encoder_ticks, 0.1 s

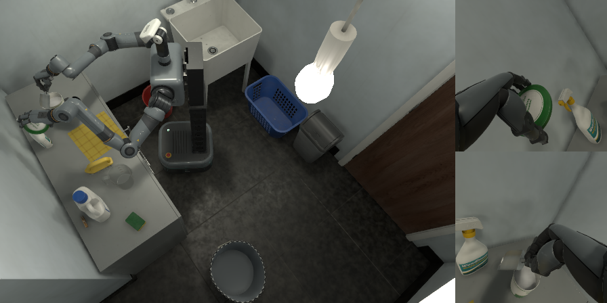R joints 78 23 -52 79 35 -84 86, 714 63 282, 20 28 -94, 95 -31 11, 0, tips 16 38 122, 23 46 121, 6 58 125, -14 42 56. L joints 40 49 1 111 36 -80 24, 660 331 384, 49 0 -87, -87 2 -49, 96, tips 16 10 122, 30 -111 121, 6 -113 121, -18 -106 121. Torso joints 657. Base. Camera -109 1092 1711, -10 -39 -92, -99 8 7
2934,2305,1459,2951,2446,1096,3027,0,16,38,122,23,46,121,6,58,125,-14,42,56,2507,2600,2063,3308,2458,1135,2318,96,16,10,122,30,-111,121,6,-113,121,-18,-106,121,657,0,0,2048

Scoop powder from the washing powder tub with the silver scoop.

2995,2291,1445,2864,2498,1063,2924,0,21,78,99,23,34,113,6,29,105,-13,42,56,2507,2600,2063,3308,2459,1135,2318,90,15,2,123,30,-103,123,6,-108,122,-18,-101,123,657,0,0,2048
